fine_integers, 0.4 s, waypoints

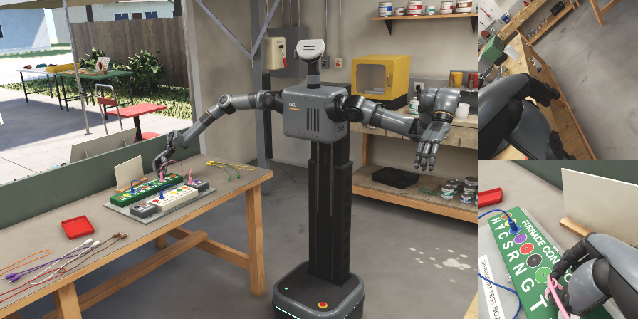R 494 -672 78, 36 54 -76, 64 -74 -22, 0, tips 14 36 123, 25 60 125, 6 45 63, -14 43 56. L 332 635 359, 0 0 -100, -100 0 0, 96, tips 17 13 122, 29 -106 123, 6 -107 125, -18 -107 121. Base. Camera 1761 1093 879, -69 -65 -33, -67 74 -6
49447,-67209,7785,-24735,-8150,-7527,35,1408,3589,12289,2468,6008,12452,560,4540,6343,-1359,4308,5588,33206,63541,35938,22212,-22216,6,9600,1684,1262,12196,2906,-10596,12350,560,-10687,12460,-1799,-10704,12098,0,0,0

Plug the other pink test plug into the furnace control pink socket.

49521,-67158,7249,-24730,-8149,-7504,0,1725,4883,11886,2367,4797,12048,560,4549,6345,-1358,4311,5580,33218,63519,35944,22211,-22215,5,9600,1683,1261,12197,2905,-10594,12350,560,-10686,12460,-1800,-10704,12098,-5,0,-3
